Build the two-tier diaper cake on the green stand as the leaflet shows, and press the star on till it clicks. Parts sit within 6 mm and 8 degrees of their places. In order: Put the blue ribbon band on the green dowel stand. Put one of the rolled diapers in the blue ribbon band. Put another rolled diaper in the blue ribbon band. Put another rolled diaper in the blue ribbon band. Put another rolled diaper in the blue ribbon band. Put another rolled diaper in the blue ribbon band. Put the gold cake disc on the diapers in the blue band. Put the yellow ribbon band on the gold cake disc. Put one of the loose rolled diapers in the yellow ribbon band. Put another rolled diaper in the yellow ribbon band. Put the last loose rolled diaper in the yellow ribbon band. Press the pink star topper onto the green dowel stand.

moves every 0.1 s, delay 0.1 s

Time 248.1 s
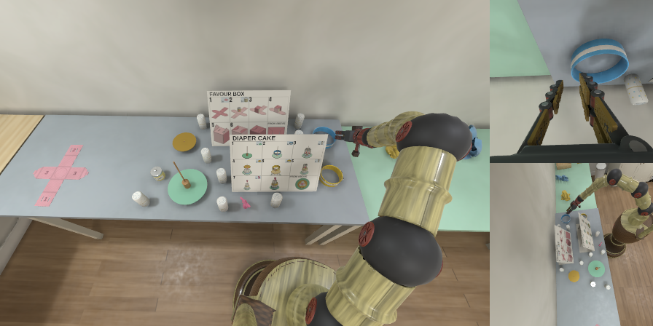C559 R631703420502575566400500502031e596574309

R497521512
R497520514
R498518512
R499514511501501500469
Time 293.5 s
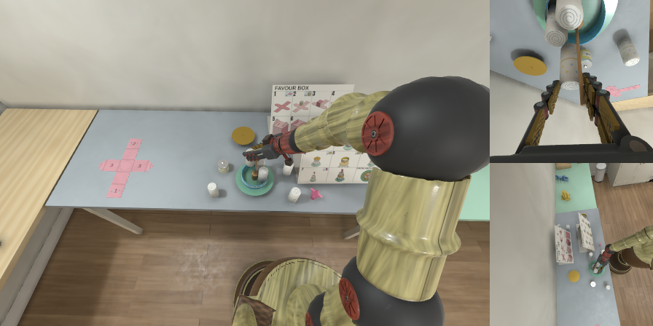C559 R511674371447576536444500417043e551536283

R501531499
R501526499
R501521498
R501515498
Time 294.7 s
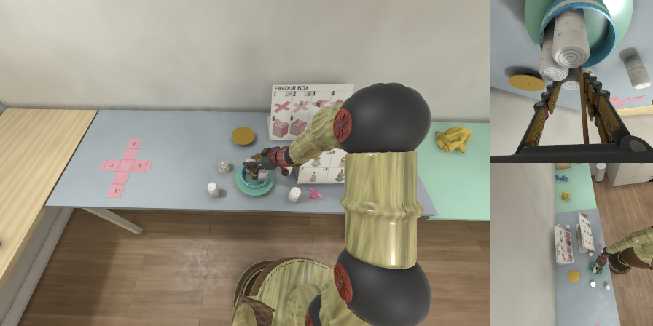C559 R511693371447576536443500418043e551547296

hold
R501499499500500500515
R501499499500500500509
hold
hold
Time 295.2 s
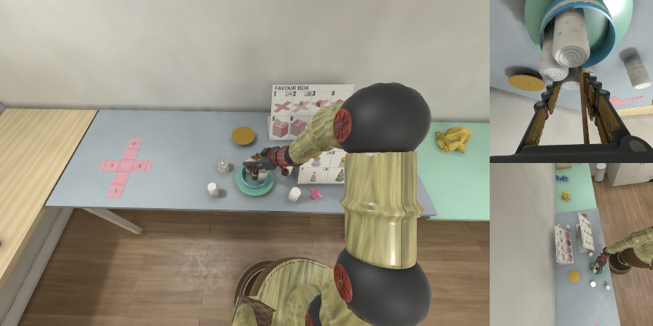C559 R511693371447577536444500417043e551547296

hold
hold
hold
hold
R507489494
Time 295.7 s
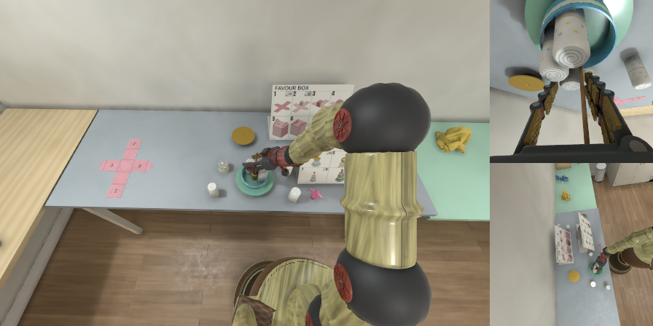C559 R511693371447577536444500417052e551547295

R514479489
R523467483
R527461479
R527461479
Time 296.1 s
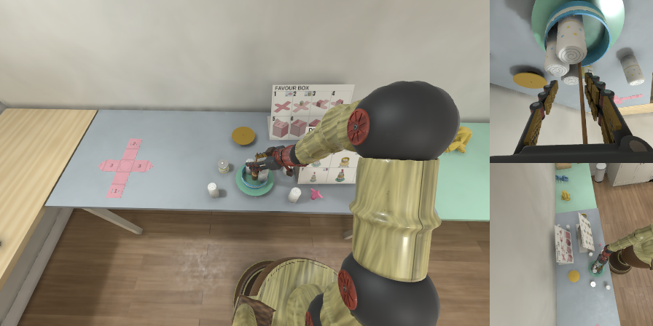C559 R516686367447577537443500418052e554541288

R524468483499501500500
R521481488499505500500
R519493492500510500500
R519503494500515500500
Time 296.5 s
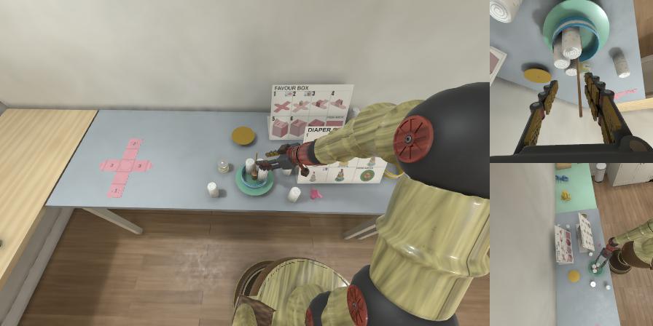C559 R526673361448576538441500419052e558533276

R521508495500518500500
R521511494499519500500
R521510495500520500500
R521510496500520499500
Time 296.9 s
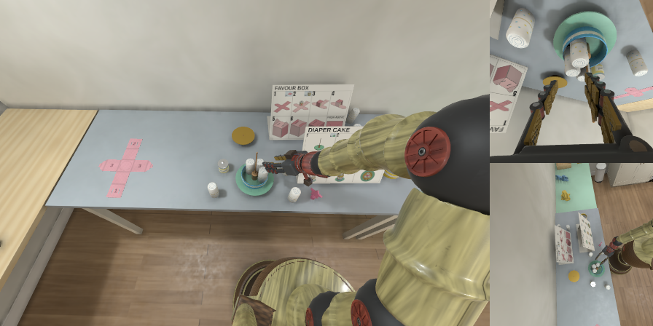C559 R534677359458576549424499436052e558533272

R520511496499520499510
R519511497499519499500
R517511497500519499500
R515510497500520499500
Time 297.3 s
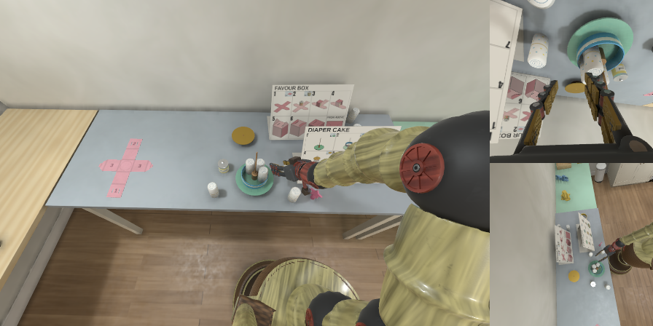C559 R542682359474577558409499459052e557535270

R513508498500520500500
R510506500500519500500
R508504501499518500500
R506503501499517500500
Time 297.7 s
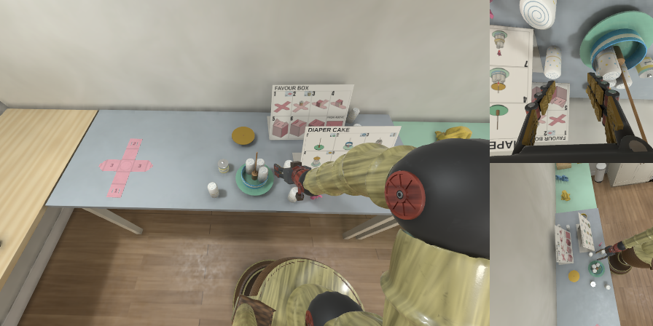C559 R548686359491577563401500486062e554540266

R504502502500517500500
R504502503500517500500
R503501504499519500500
R503500504499520500500
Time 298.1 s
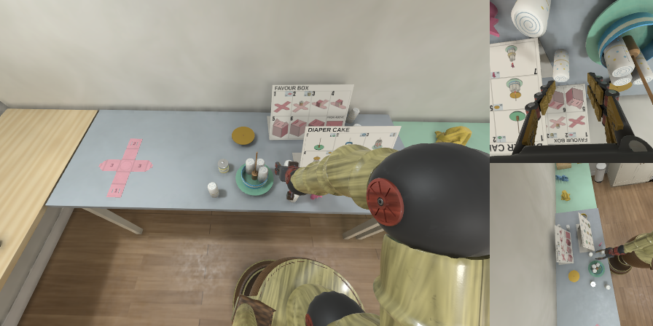C559 R549688360506578562401500510062e550541268

R501500504500520500500
R501500503500520500500
R500499503500520500500
R500499504500520500500
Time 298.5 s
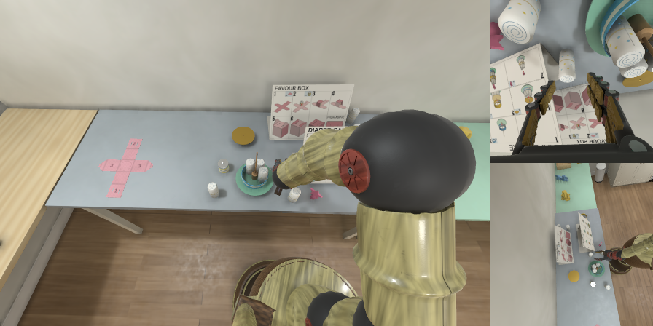C559 R550688362523579557407500538062e544540276

R499499504500519500500
R499499504500519500500
R498499504500518500500
R498499504500515500500
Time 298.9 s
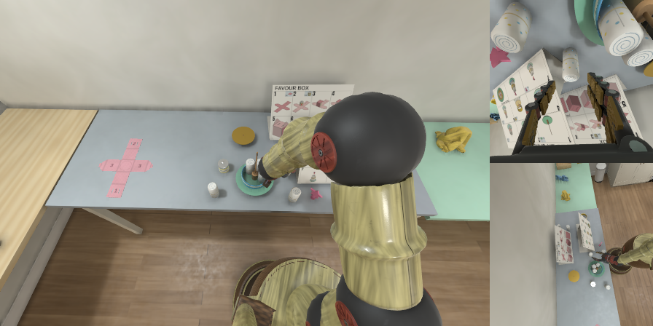C559 R549689364538579549421500562062e538541283

R498499505500511500500
R498499504500507500500
hold
hold
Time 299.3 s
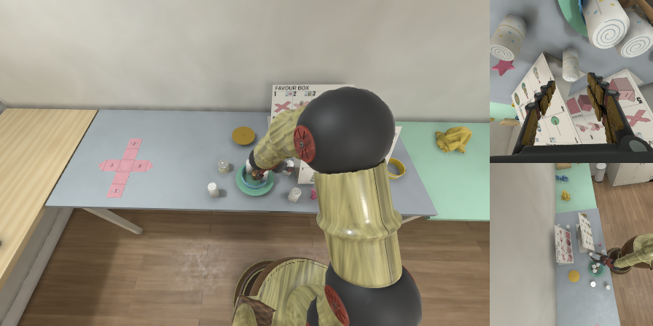C559 R548689366546579541433501574062e534543288

hold
R504506501
R507514503
R510520505
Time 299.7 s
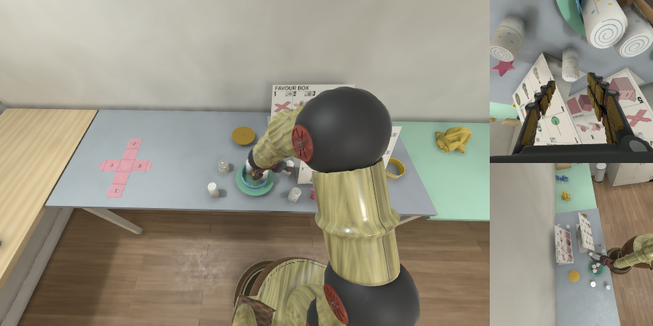C559 R548690367546579541433500575062e534544289

R510519506
R511517506
R510514506501500501460
R508513504501500501460
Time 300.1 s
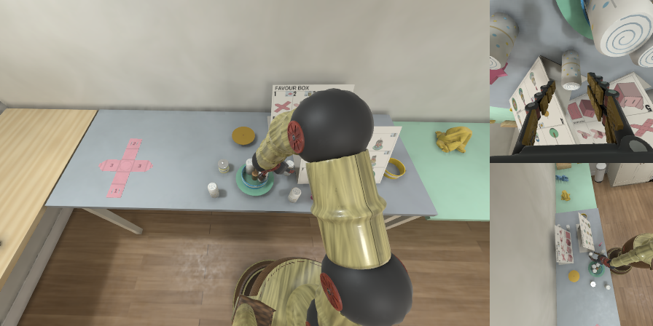C559 R552698370546579540434501575062e534550295

R507510504501500500460
R504505502
R502500500500500500500
hold
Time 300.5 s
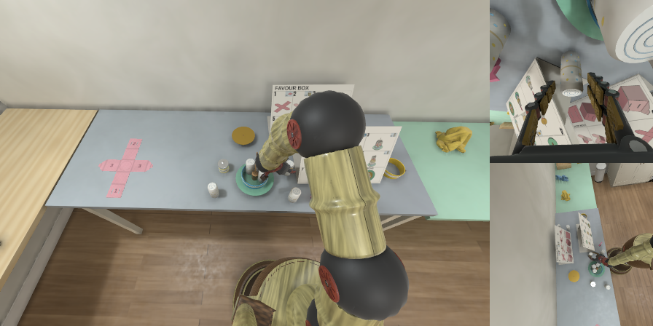C559 R555703372546579541434500575062e535553299

hold
R501499498500500500460
R501499499500500500460
R501499499500500500460
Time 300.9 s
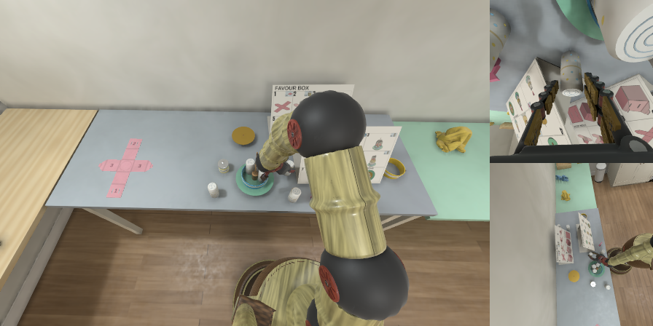C559 R555703372546579541434500575046e535553299

R501498499500500500490
R500498498500500500490
R500498498500500500490
hold
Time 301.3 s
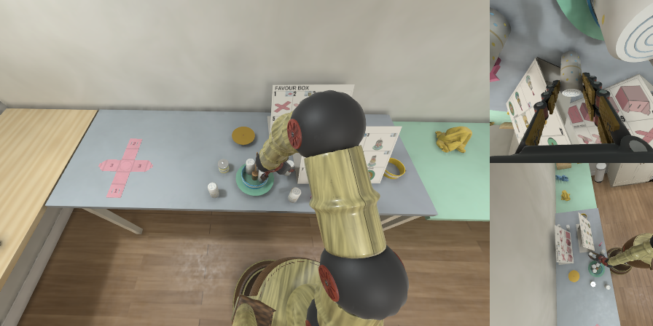C559 R555703372546579540434500575043e535553299

R501497499
R500487498
R498475496501499500500
R488465486501496500500
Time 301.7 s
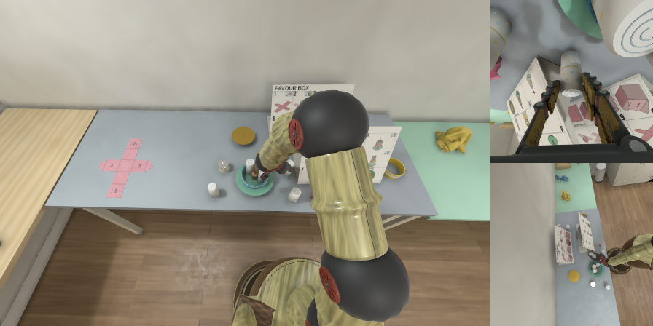C559 R555700371546579541434500575043e535552298

R479463475500493500500
R475464467500491500500
R475466463499490500500
R479466460499490500500
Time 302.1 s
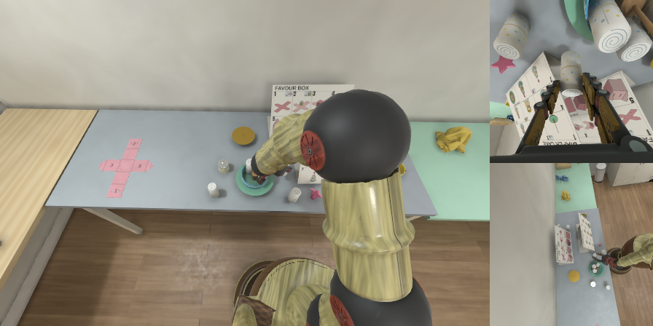C559 R546686361541578546426499567043e535541284

R482465461499491500500
R477467463499491500500
R468470469499490500500
R457476480499489500500
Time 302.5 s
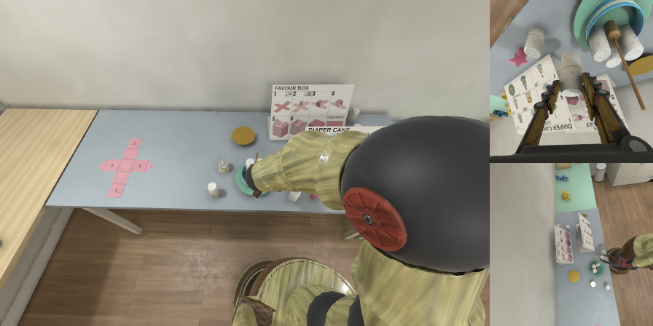C559 R536672347534578552417500556043e538530263

R449482492500488500500
R446490502499487500500
R447495510499487500500
R455497521500488501500
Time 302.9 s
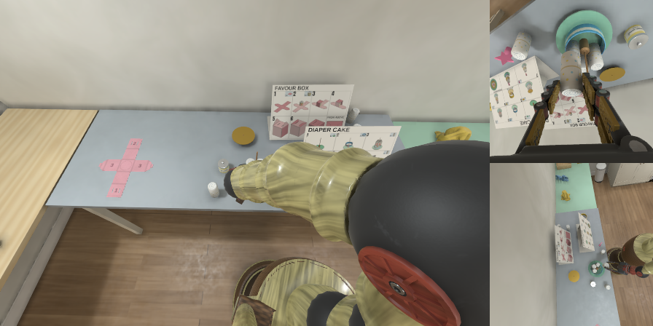C559 R516666344526579556409501541043e536526255

R466499527500489501500
R482499528500492501500
R493498523
R499497512
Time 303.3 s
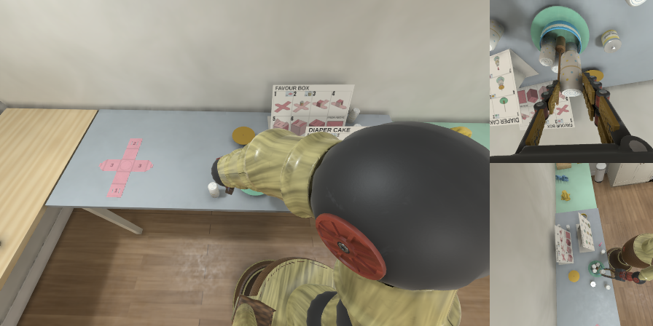C559 R504666354518579558404501529043e532528260

R500498503
hold
hold
hold
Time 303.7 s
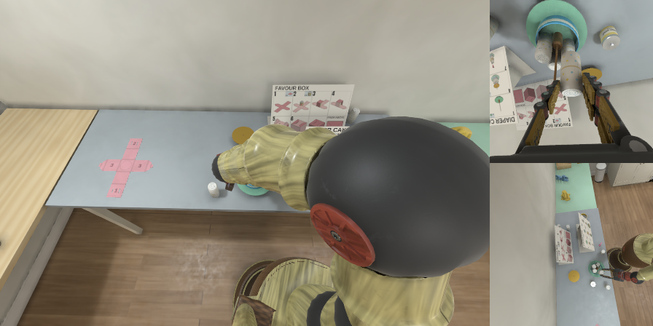C559 R504666357518579559404500529043e531529262

hold
hold
R502498499
hold
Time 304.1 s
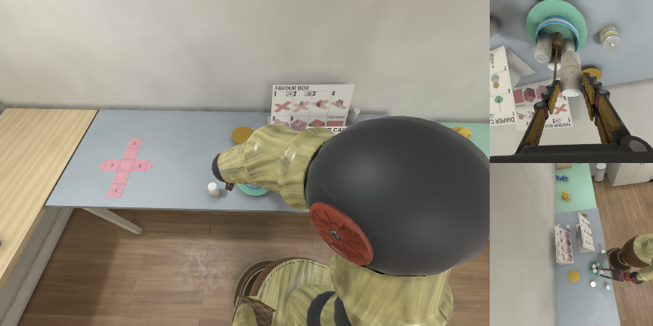C559 R504666357518579559404500529043e531529262

hold
hold
R503506500
R505514501
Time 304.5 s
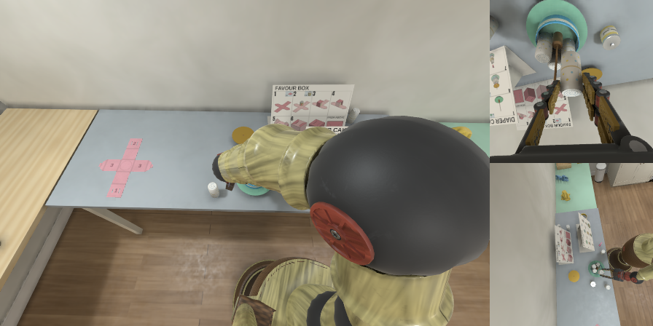C559 R504666357518579559404500529043e531529262

R505521502
R503523501
R502527499
R501530498
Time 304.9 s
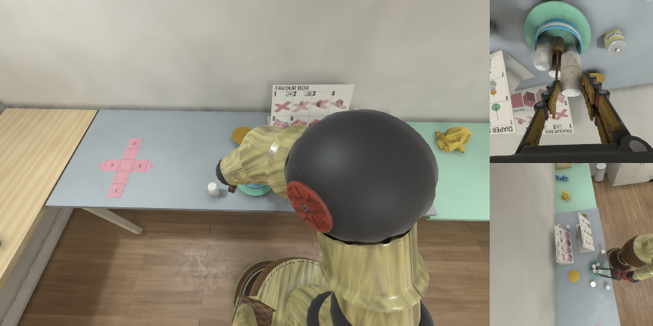C559 R506676358518579559404500529043e528533268

R500531498
R500531498
R500526498
R501520498
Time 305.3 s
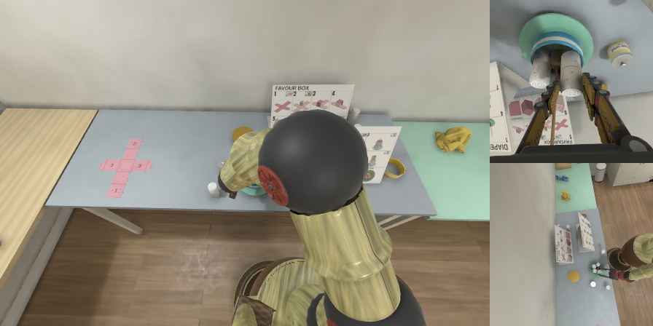C559 R506689358518579559404501529043e522540276

R501515498
R501512498
hold
R501500499
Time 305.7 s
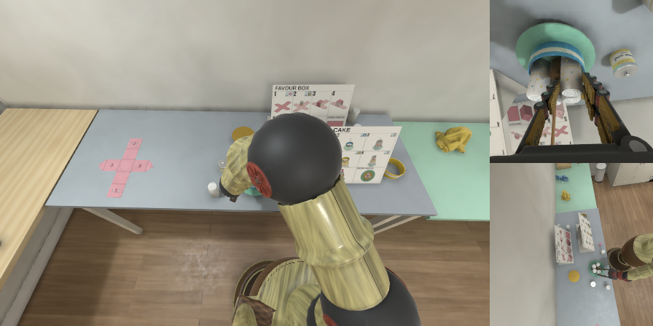C559 R506696358518579559404500529043e519546280

hold
hold
R501499499500500500500
hold
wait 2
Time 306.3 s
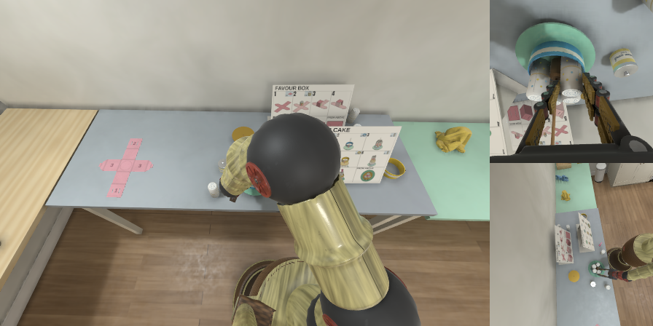C559 R506696358518579559404500529043e519546280

R501498499
hold
hold
hold
R501498498500500500515
R501498498500500500509
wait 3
